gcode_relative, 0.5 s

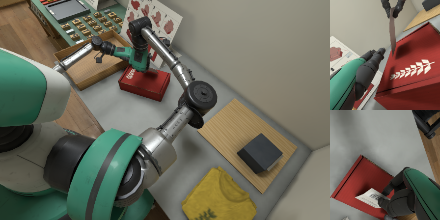R 555 -80 165, 60 2 -80, -79 10 -60, 0, tips 16 41 124, 17 52 124, 7 45 63, -10 43 56, -22 42 51. L 640 27 54, 13 -42 -90, -27 86 -44, 30, tips 55 -104 75, 26 -143 97, 5 -153 102, -18 -145 97, -40 -123 85. Base. Camera 14 -312 734, 51 12 -85, 30 -95 4

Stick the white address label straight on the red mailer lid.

T1 G91 G1 X-6.9 Y-0.8 Z-21.3 A0.0 B-6.6 C0.7 S0.0
T2 G91 G1 X-1.5 Y-56.9 Z-7.6 A0.0 B0.0 C0.0 S29.7
